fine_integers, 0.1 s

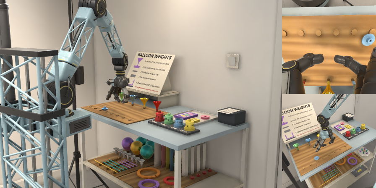R 659 85 82, 0 -1 -100, 32 95 0, 26, tips 0 -26 158, 30 121 160, 0 24 160, -30 121 160. Camera -1037 -1296 584, 79 57 -20, 58 -81 -1
65882,8534,8168,5138,30978,-82,2606,0,-2584,15773,3034,12147,15998,0,2353,16016,-3034,12106,16024

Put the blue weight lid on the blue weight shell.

66220,13587,7653,4181,31059,14,2575,0,-2570,15780,3034,12499,15725,0,2357,16051,-3034,12406,15724
